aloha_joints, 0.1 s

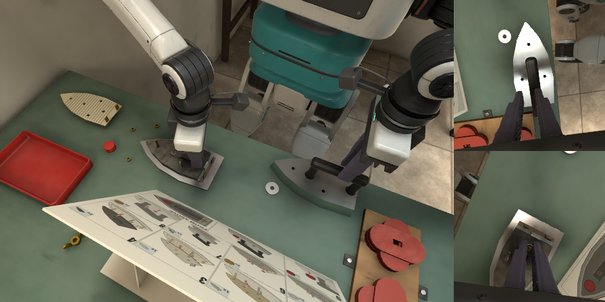R joints 102 24 -113 102 -83 71 -42, 430 -80 37, 1 0 -100, 89 46 0, 9. L joints 104 58 -97 133 -81 89 -8, 327 211 121, 0 0 -100, -99 -14 0, 21. Torso joints 316. Base. Camera 666 118 580, -46 -24 -86, -52 85 4
[1.816, 1.014, -1.686, 2.314, -1.411, 1.552, -0.144, 0.16, 1.778, 0.415, -1.965, 1.784, -1.448, 1.231, -0.733, 0.07, 0.316, 0.000, 0.000, 0.000]

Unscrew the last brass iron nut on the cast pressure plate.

[1.816, 1.014, -1.686, 2.314, -1.412, 1.552, -0.143, 0.16, 1.773, 0.417, -1.958, 1.782, -1.450, 1.237, -0.826, 0.19, 0.316, 0.000, 0.000, 0.000]
